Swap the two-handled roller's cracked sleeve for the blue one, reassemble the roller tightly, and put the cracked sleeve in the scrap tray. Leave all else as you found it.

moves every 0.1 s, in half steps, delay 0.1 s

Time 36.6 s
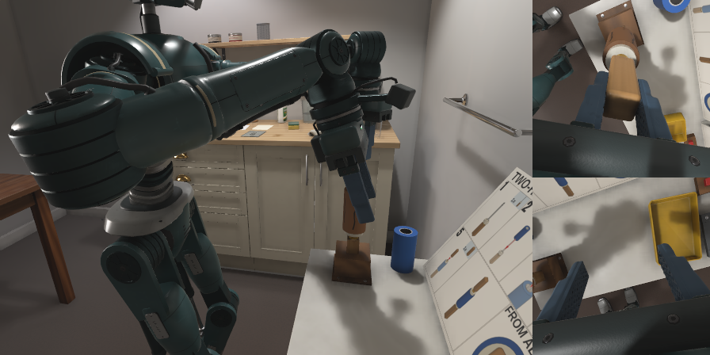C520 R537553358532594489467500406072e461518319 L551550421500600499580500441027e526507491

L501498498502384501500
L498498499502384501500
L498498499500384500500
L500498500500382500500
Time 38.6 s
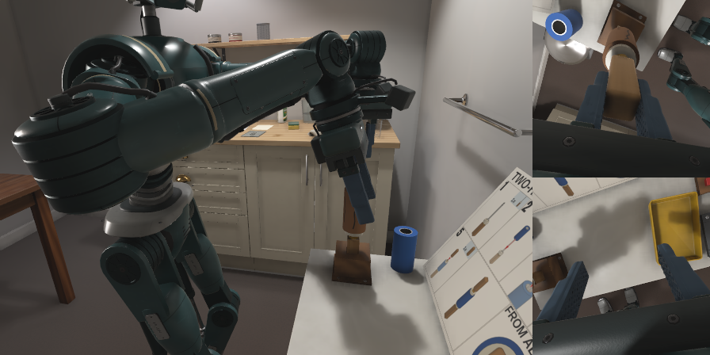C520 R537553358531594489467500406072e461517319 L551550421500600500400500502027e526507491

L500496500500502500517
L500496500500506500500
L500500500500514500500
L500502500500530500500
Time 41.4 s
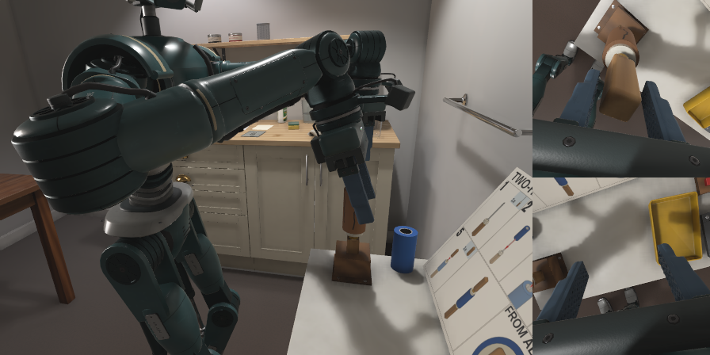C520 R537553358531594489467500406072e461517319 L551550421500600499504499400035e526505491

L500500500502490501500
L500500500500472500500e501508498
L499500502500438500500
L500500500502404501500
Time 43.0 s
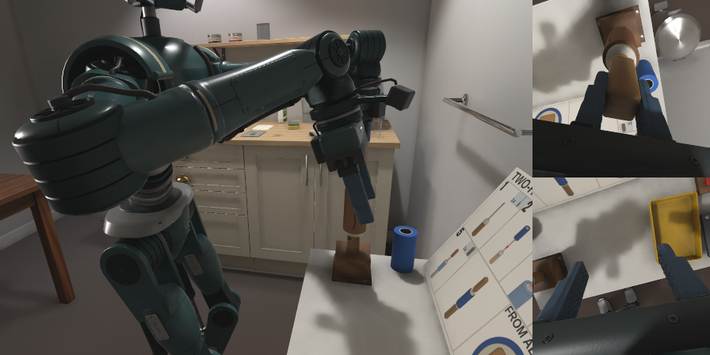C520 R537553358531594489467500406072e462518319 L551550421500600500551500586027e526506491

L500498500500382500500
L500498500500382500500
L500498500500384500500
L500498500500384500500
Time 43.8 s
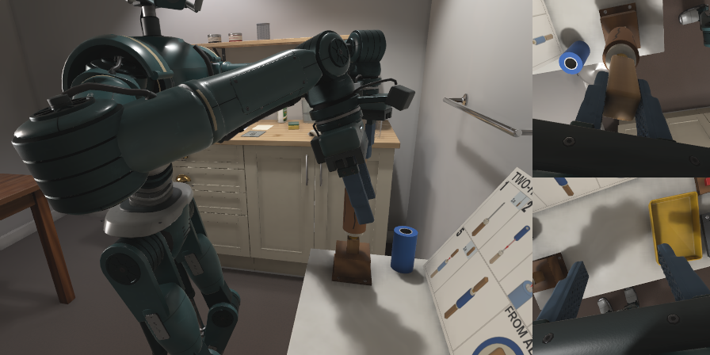C520 R537553358531594489467500406072e461518319 L551550421500600500410500543027e526507491

L500496500500430500500
L500496500500472500500
hold
hold
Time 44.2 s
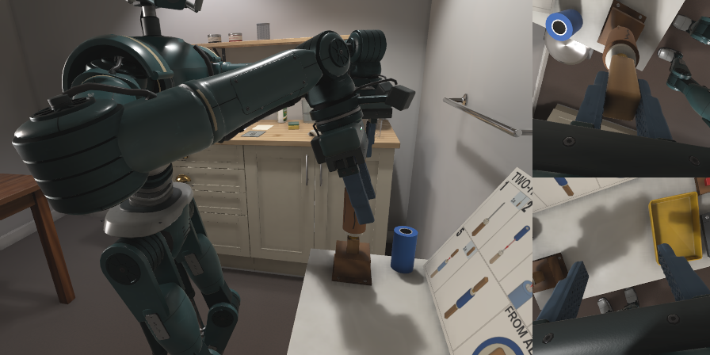C520 R537553358531594489467500406072e461518319 L551550421500600500400500502027e526507491

L498496499500502500517
L498496499500506500500
L500498500500514500500
L500502500500530500500
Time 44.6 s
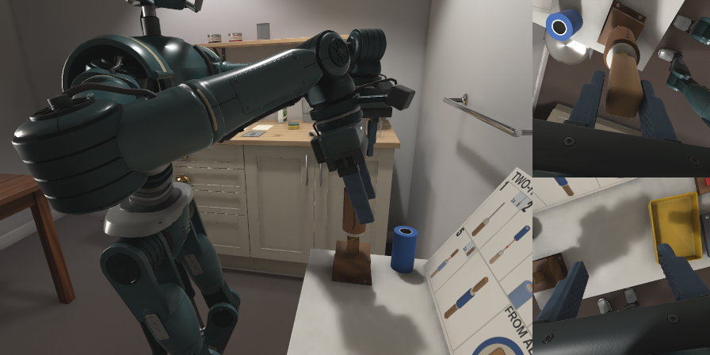C520 R537553358531594489467500406072e461518319 L550549421500600500400500503039e526507491

L500502500500564500500
L500502500498596499500
L500500500498612499500
L500502500500616500500
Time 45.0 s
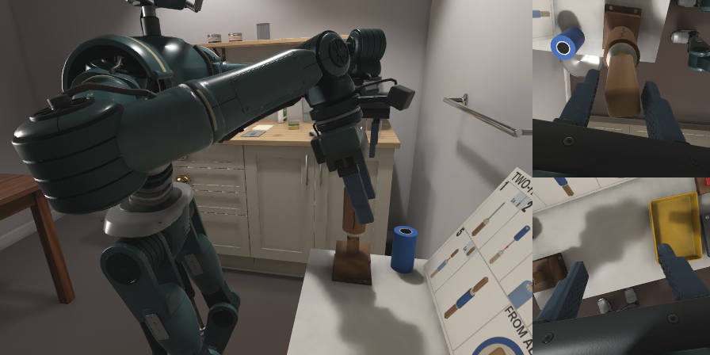C520 R537553358531594489467500406072e461518319 L551549421500600499415500553044e526507491

L500500500500616500500
L500500500500616500500
L500500500498616499500
L500502500498618499500
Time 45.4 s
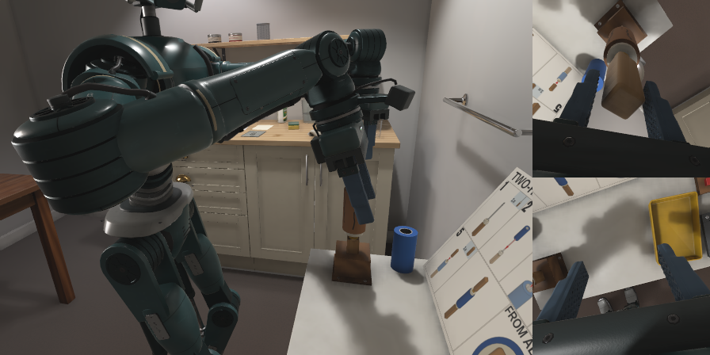C520 R537553358531594489467500406072e461518319 L551549421500600500482500598044e526506491

L500502500500618500500
L500500500500616500500
L500500500500616500500
L500500500498616499500
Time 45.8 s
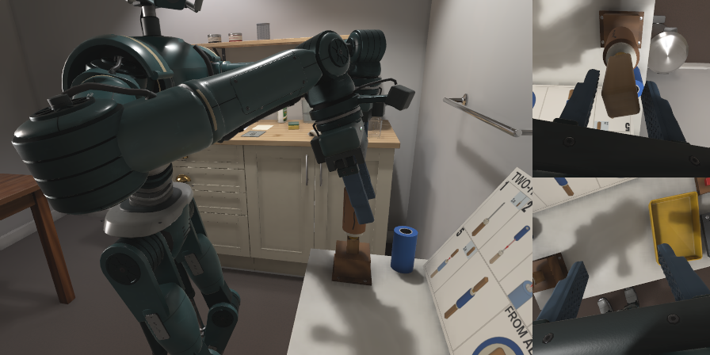C520 R537553358531594489467500406072e461518319 L550550421500600500561500579044e526506491

L500500500498616499500
L500500500500616500500
L500500500500618500500
L500500500499618502500
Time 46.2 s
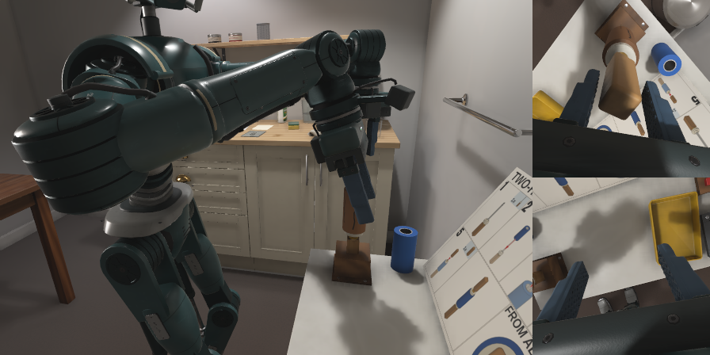C520 R537553358531594489467500406072e461518319 L550550421500600500600500508044e526506491

L500500500498616501500
L500502500498616499500
L500502500498616499500
L500500500500616500500
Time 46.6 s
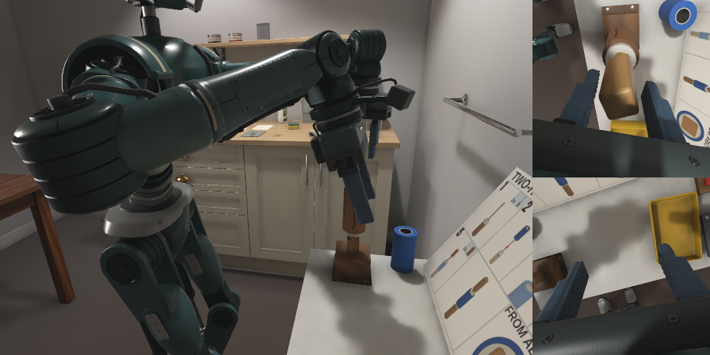C520 R537553358531594489467500406072e461518319 L551550421500600499580500440044e526506491

L500500500500616500500
L500500500500610500475
L500500500500570500500
L500500500500522500500
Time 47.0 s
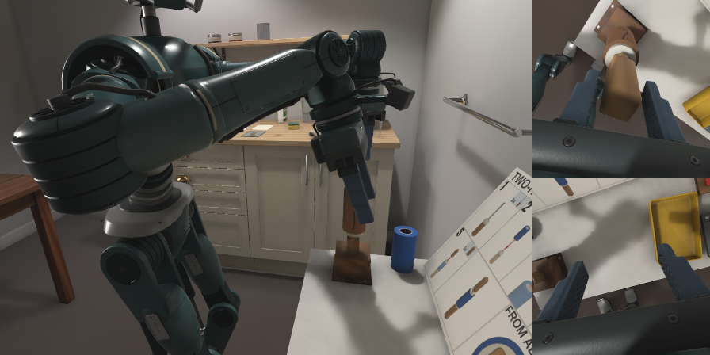C520 R537553358531594489467500406072e461518319 L551550421500600500510500401043e526505491

L500500500500490500500
L500500500500470500500
L500500500500438500500
L500500500500406500500e501508498
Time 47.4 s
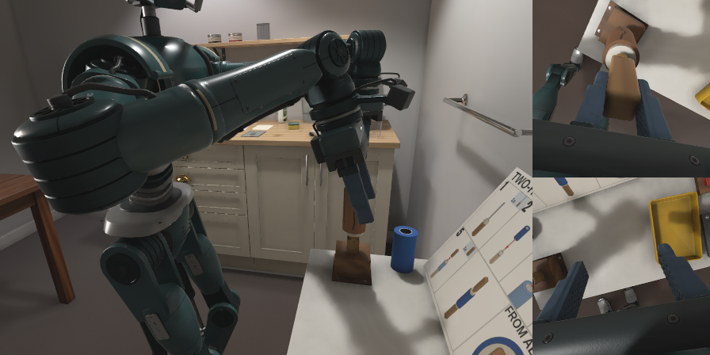C520 R537553358531594489467500406072e461518319 L551550421500600500514500401027e526505491

Re500498500 L500500500502390501500
L500500500502388501500
L500500500502388501500
L500500500500386500500
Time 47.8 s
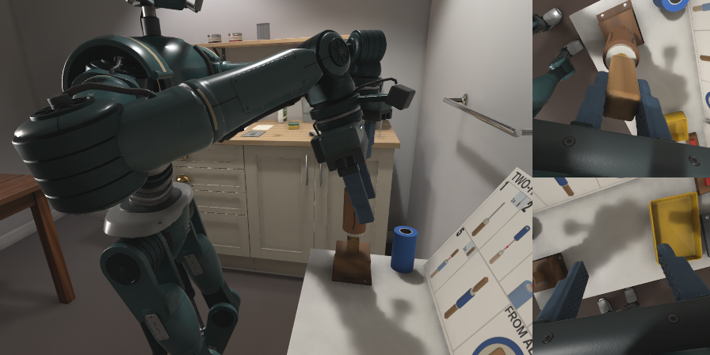C520 R537553358531594489467500406072e461517319 L551550421500600500579500438027e526506491

L500498500502386501500
L500498500502388501500
L498498499502388501500
L498498499500386500500e501506498
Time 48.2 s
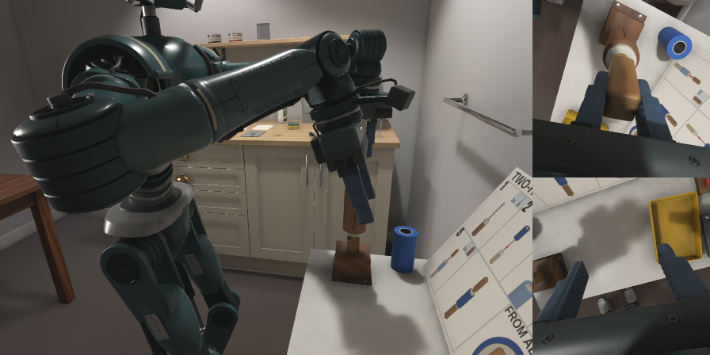C520 R537553358531594489467500406072e461517319 L551550421500600500600500504027e526506491

L500498500500386500500
L500498500502388501500
L500498500502388501500
L500498500500386500500
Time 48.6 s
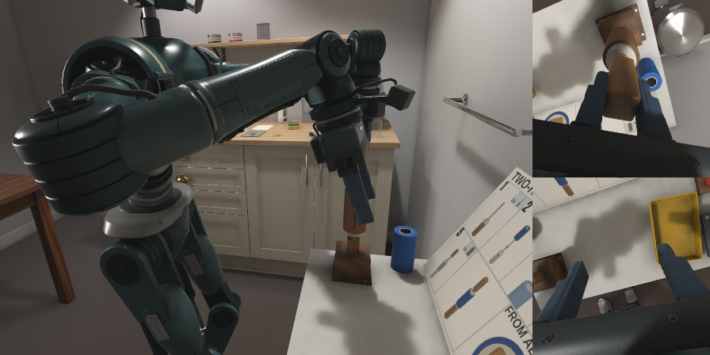C520 R537553358531594489467500406072e462518319 L551550421500600500558500581027e526506491

L499498502500386500500
R500500500 L500498500500388500500
L500498500500388500500
L500498500502386501500
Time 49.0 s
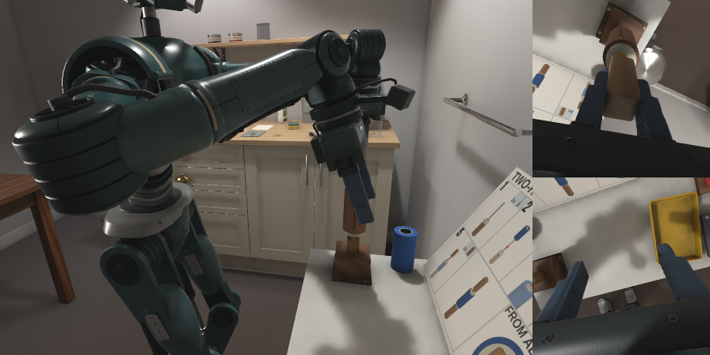C520 R537553358532594489467500406072e462518319 L551549421500600499481501598027e526506491

L500498500502386501500
L500500500500394500500
L500500500500432500500e501510498
hold
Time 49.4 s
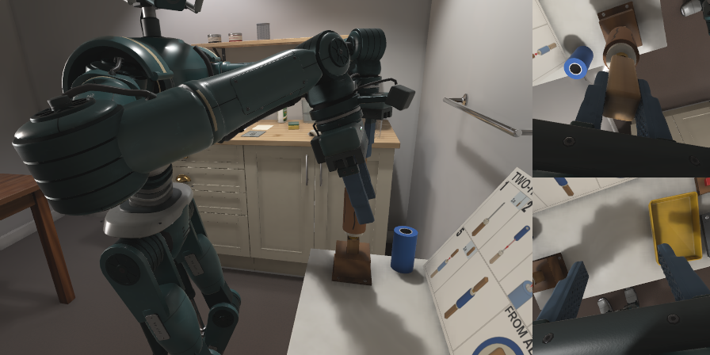C520 R537553358531594489467500406072e462518319 L550549421500600500423500563027e526506491

hold
hold
L500484500
L501468502
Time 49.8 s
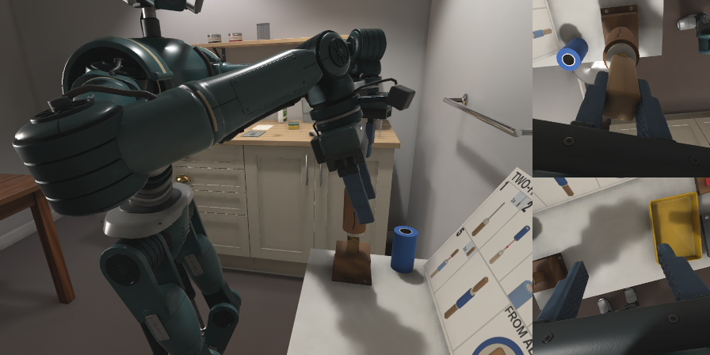C520 R537553358531594489467500406072e462518319 L550549421500600500416500554027e526507490

L501460511499498498500
R501500502 L501462525499496496500
R502500515500496500500 L504474556497492491500
R505498531500490500500 L508486586495488488500
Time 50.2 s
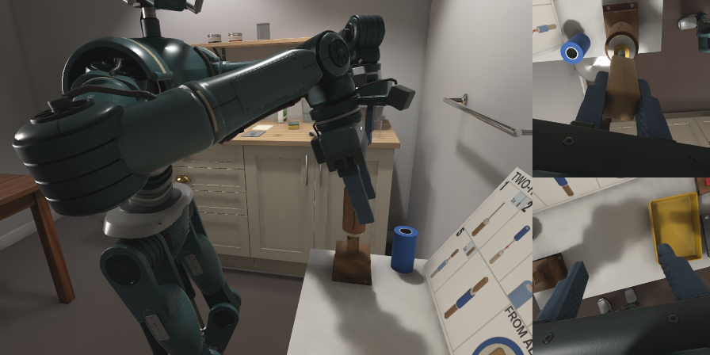C520 R537553358531594489467500406072e462518319 L551542423501600499415502553027e526504493

R509498555498480499500 L509492605494486486500
R512498572498474499500e544502519 L507494609494486486500
R514498588501470498500 L506494608494486486500
R515496596501466498500 L508494607492486483500
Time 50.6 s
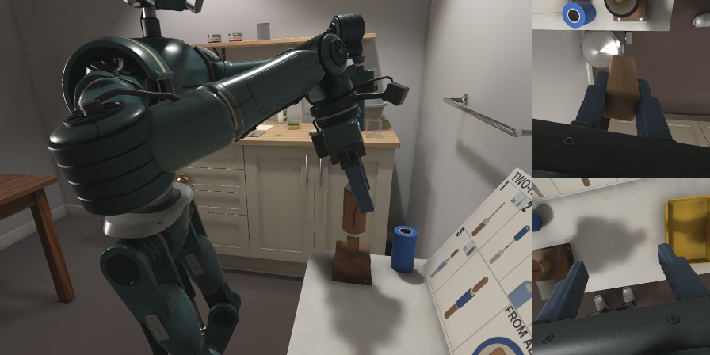C520 R539552370533594493481500402072e471519323 L552540445514599495411515544027e526504521

R515498603500464500500 L507494609492486483500
R517496605500464500500 L508492607494484484500
R519498604501466498500 L507494596496486486500
R520500602501468498500 L506496579495488488500
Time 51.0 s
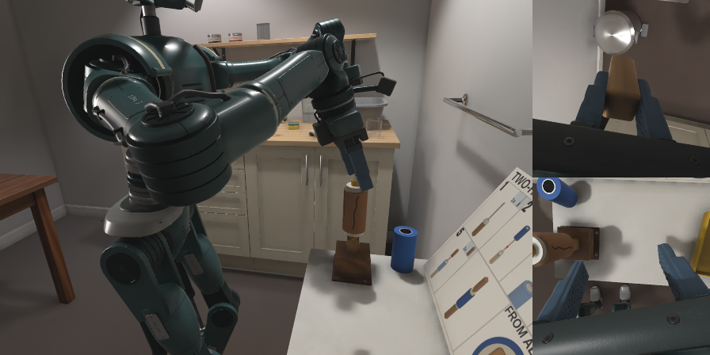C520 R543552392534594502507500400072e485521333 L554538467526596492410528533027e519506543

R525506599501476498500 L504496557496492493500
R530508596501482498500 L503496538497496495500
R532510582501490498500 L503498520501498498500
R530512567
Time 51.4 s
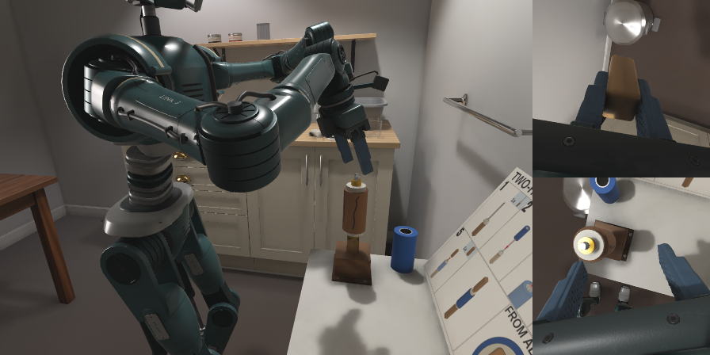C520 R549553412534594508523500403072e498523346 L555537478532594491410533528027e514507552

R522510546500498500500e528496538 L500500500
R516506532
R508502515
hold
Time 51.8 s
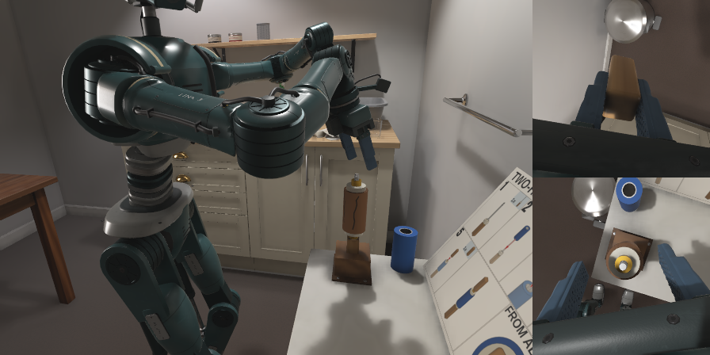C520 R553555421534594508524500403072e502522351 L555538479532594491410533528027e514507551

hold
hold
R498518499
R498538499
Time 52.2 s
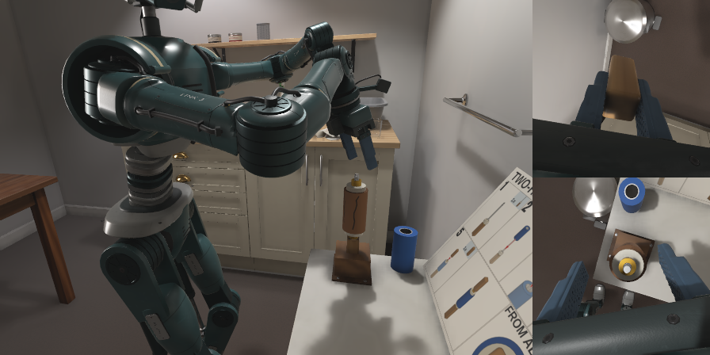C520 R553555421534594508524500403072e502522352 L555537479532594491410533528027e514507551

R497558497
R499568496
R499572498
R500568500
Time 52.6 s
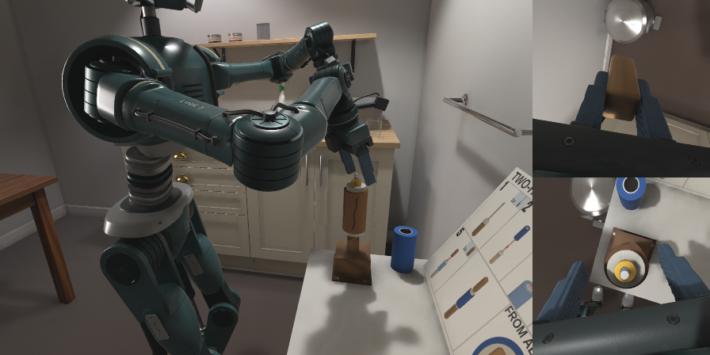C520 R553567421534594508524500403072e500529351 L555537479532594491410533528027e514507551

R500554500
R500540500
R500522500
hold
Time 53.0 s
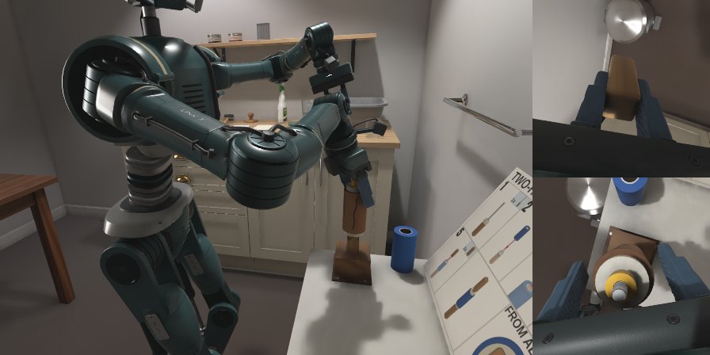C520 R553578421534594508524500403072e498534351 L555538479532594491410533528027e514507551

hold
R498500499502500501472
hold
R500500500500500500500
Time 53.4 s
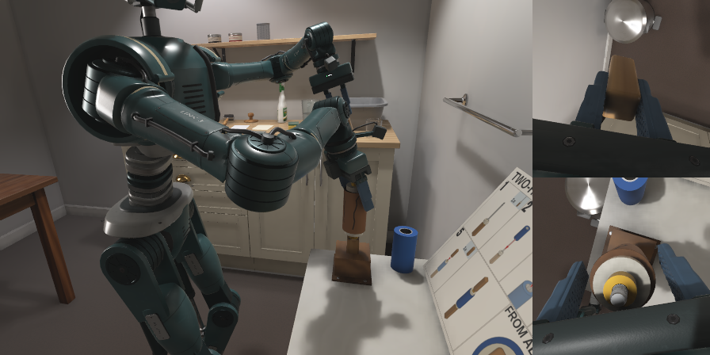C520 R552578421534594509524500403065e498534350 L555538479532594491410533528027e514507551

hold
hold
hold
R500500500500500500492
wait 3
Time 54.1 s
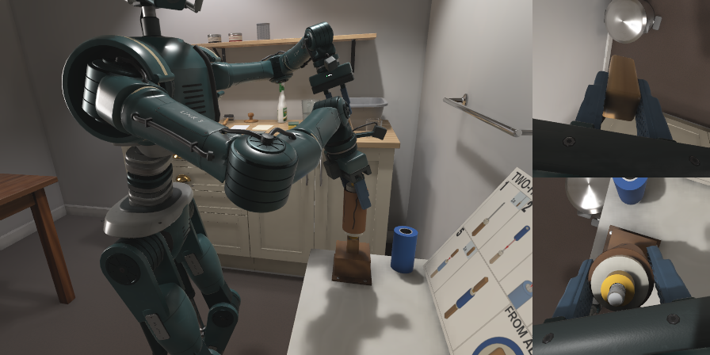C520 R553578421534594508524500403052e498534351 L555538479532594491410533528027e514507551

hold
R500488500
R500472500
R500454500
R500440500
R500420500
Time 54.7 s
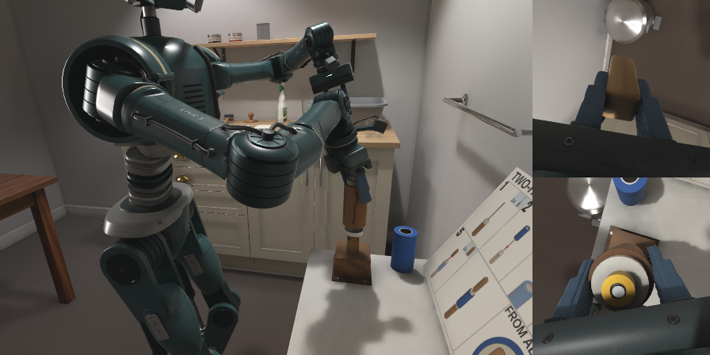C520 R553574421534594509524500403052e499532350 L555538479532594491410533528027e514507551

R500402500
R500392500
R499390498
R495402482
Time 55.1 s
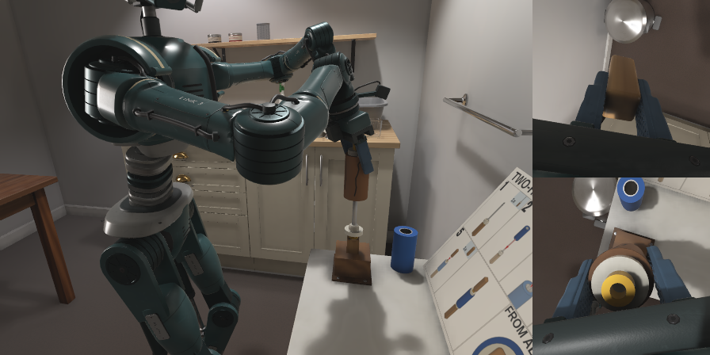C520 R553552421534594509524500403052e502520352 L555538479532594491410533528027e514507551

R491424460
R486460429498502499500
R480496406500506500500
R478532399500514500500
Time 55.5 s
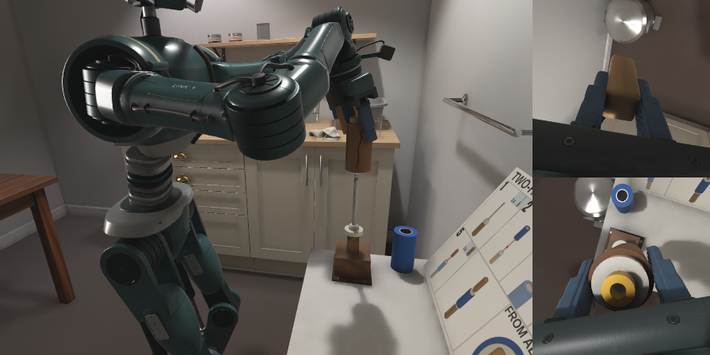C520 R550539410534594508524500403052e496516343 L555538479532594491410533528027e514507551

R480554404500522500500
R483570416500528500500
R483580422500532500500
R484586428500532500500
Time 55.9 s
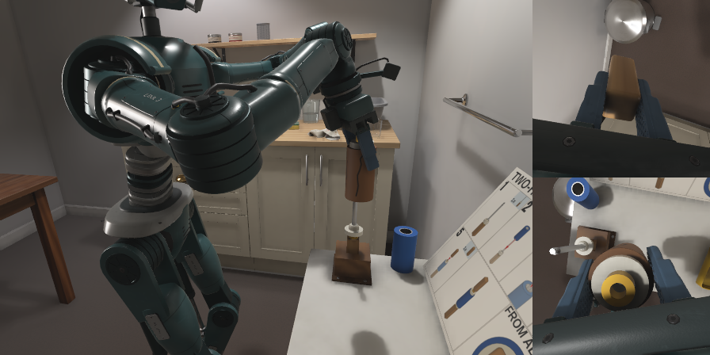C520 R546551391535594503507500400052e483522331 L555538479532594491410533528027e514507551

R486590435500528500500
R488598449500522500500
R492602462500518500500
R494606477499512502500e478526496
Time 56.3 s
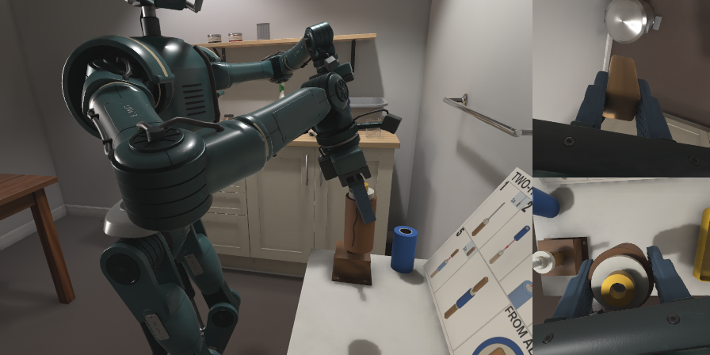C520 R543571378535593496488500401052e472529326 L555538479532594491410533528027e514507551

R498606487500506500500
R497598495
R498584499
R499560502
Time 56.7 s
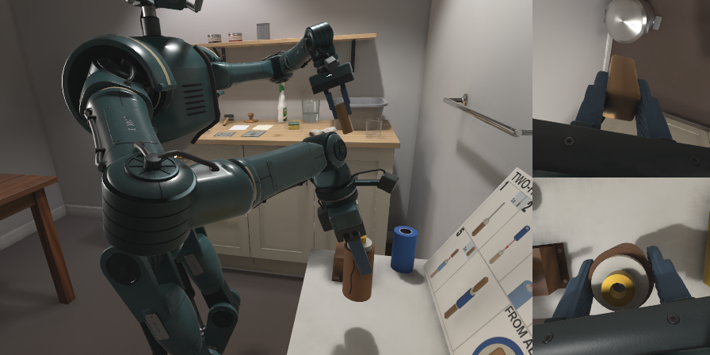C520 R543593376535594494484500401052e470535327 L555538479532594491410533528027e514507551

R499538502502500501500
R499518502
hold
hold
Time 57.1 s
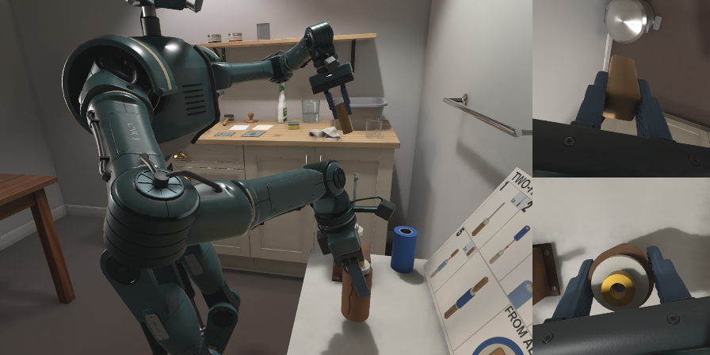C520 R543600376535594495484500401052e470537328 L555538479532594491410533528027e514507551

hold
hold
R500508500
R500520500
R500526500
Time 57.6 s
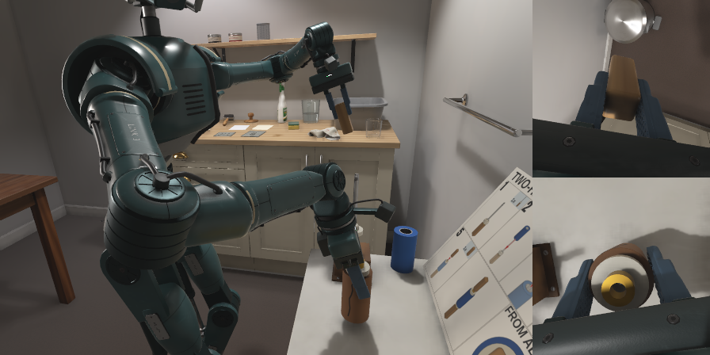C520 R543602376535594495484500401052e470537328 L555538479532594491410533528027e514507551

R500522500 L500500500500500500490
R498518499
R499514502500500500521
hold
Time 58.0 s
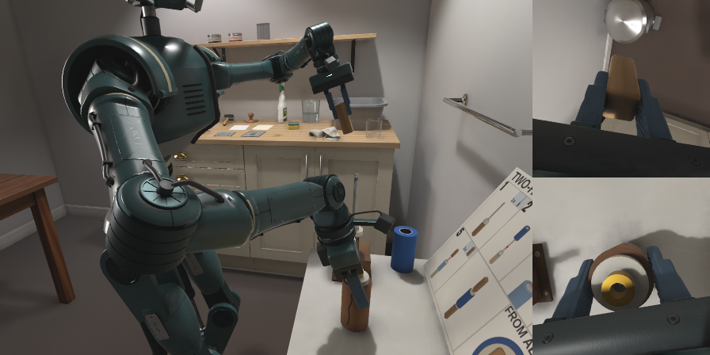C520 R543606376535594495484500401053e470539329 L555538479532594491410533528027e514507551

hold
hold
hold
hold
R500482500
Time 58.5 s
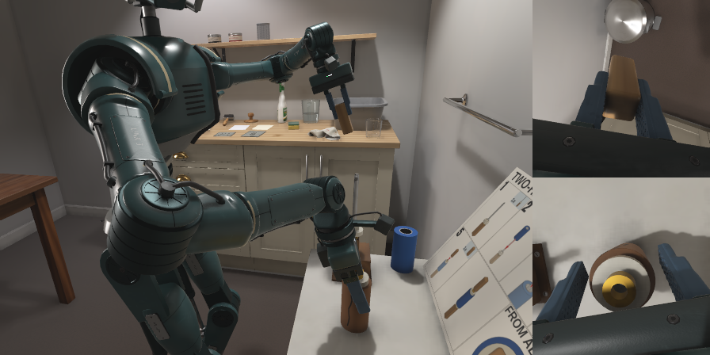C520 R543607376535594495484500401073e470540329 L555538479532594491410533528027e514507551

R499462498
R501434498
R501414498
R500396500e506458487
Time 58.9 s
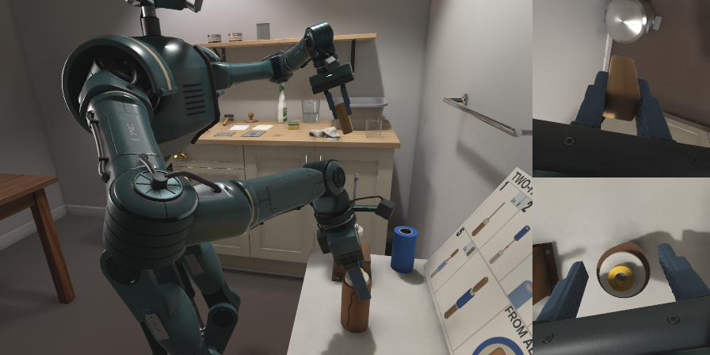C520 R543594376535594495484501401073e470535327 L555538479532594491410533528027e514507551

R501390502e511456491
R512396514498492501500
R530412534498484501500
R551446559499474502500 L500500500
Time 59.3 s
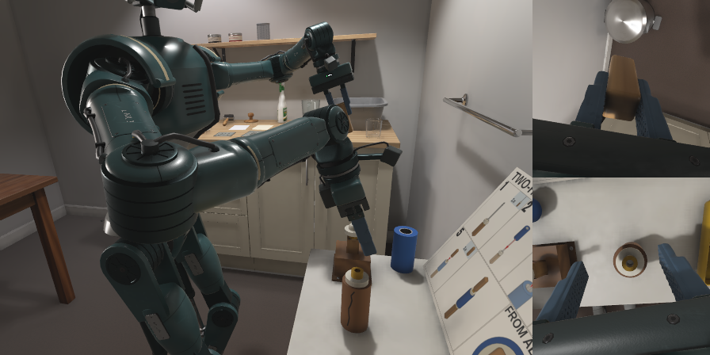C520 R544575378535594496488500401073e472529326 L555537479532594491410533528027e514507551

R569476577499466504500
R577496585499460504500
R578498588499460504500
R578500590499460502500
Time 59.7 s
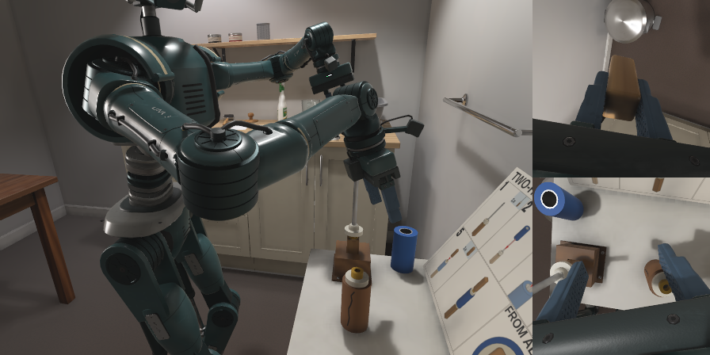C520 R561570396531595505516500401073e491529340 L555538479532594491410533528027e514507551

R578500590499460502500
R578502588499458502500
R577508585499460502500
R564530571500468500500
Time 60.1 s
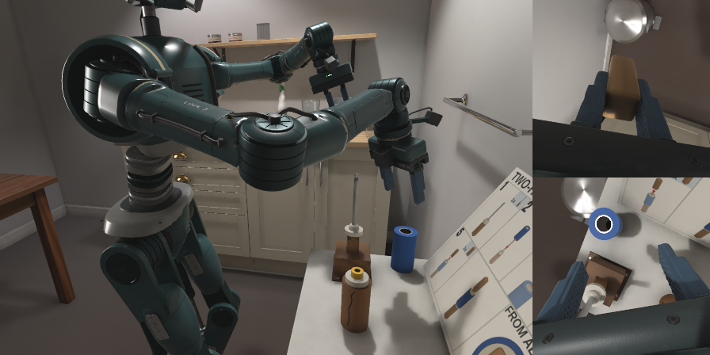C520 R575571412527595512541500409073e502528354 L555538479532594491410533528027e514507551

R549556554500476500500
R529576529500486500500
R514582510501494498500
R502568499
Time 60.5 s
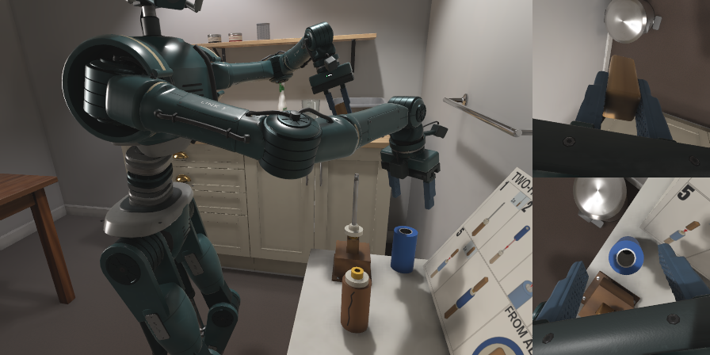C520 R583582422524596516554501416073e509530369 L555538479532594491410533528027e514507551

R501546498
R500522500
hold
R500502500
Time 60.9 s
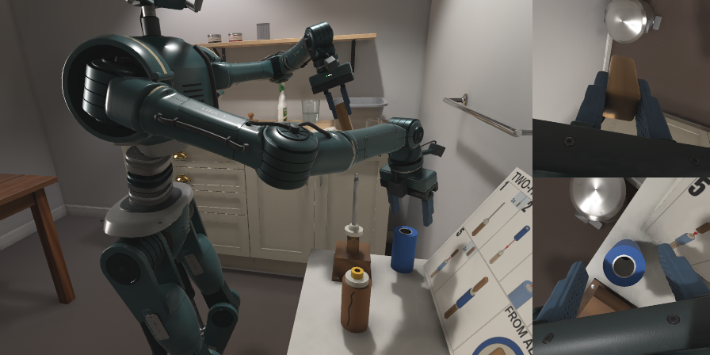C520 R583591422525596516554500416073e508534371 L555538479532594491410533528027e514507551

hold
R498502499
R496512499
R494526498
R496540499
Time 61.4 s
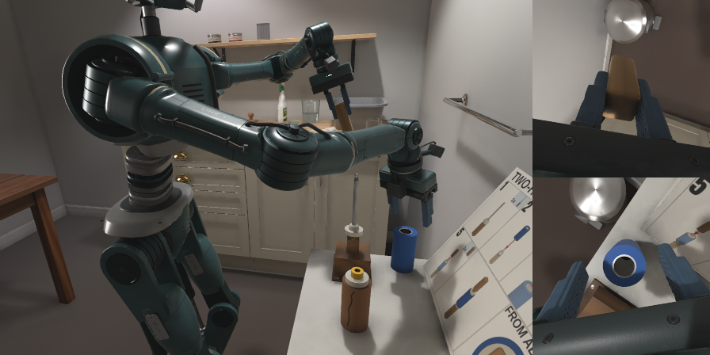C520 R583593421525596516554500416073e507536370 L555538479532594491410533528027e514507551

R498546499
R498552501
R500548500
R500540500
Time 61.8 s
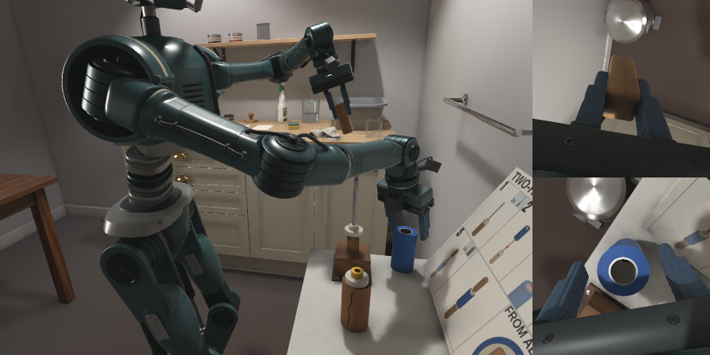C520 R582602422524596516554500416073e506540373 L555538479532594491410533528027e514507551

R500528500
R500514500
hold
R500500500
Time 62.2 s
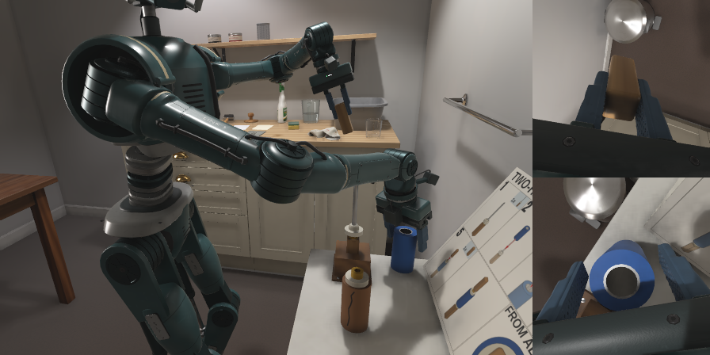C520 R582607421525596516554500416073e506541374 L555538479532594491410533528027e514507551

hold
R500500500500500500473
hold
hold
hold
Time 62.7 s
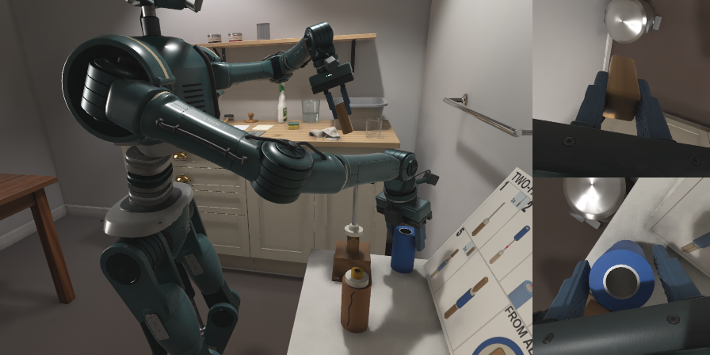C520 R582607421525596516554500416058e506541374 L555538479532594491410533528027e514507551

hold
hold
R500498500
R500484500
R500462500500500500497
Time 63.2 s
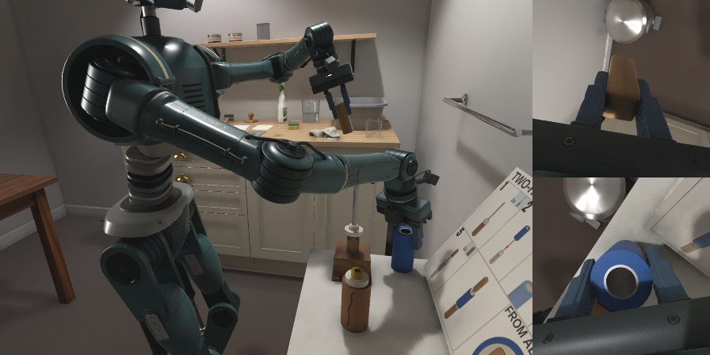C520 R582607421524596516554500416049e506541374 L555538479532594491410533528027e514507551

R500432500500500500497
R500410500500500500497
R500394500
R498388499
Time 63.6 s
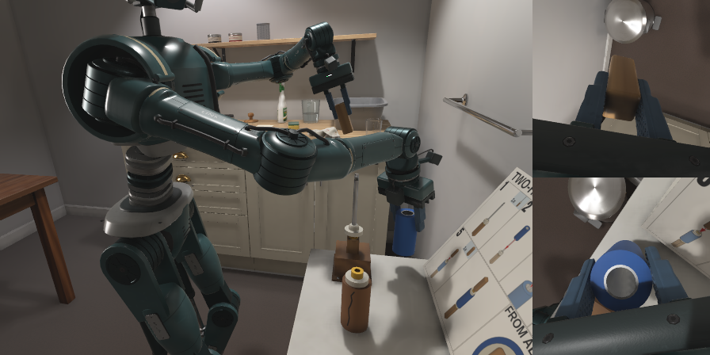C520 R582593421525596516554500416049e507536370 L555538479532594491410533528027e514507551

R498384499
R496382499500502500500
R485384500500510500500
R473390498500518500500
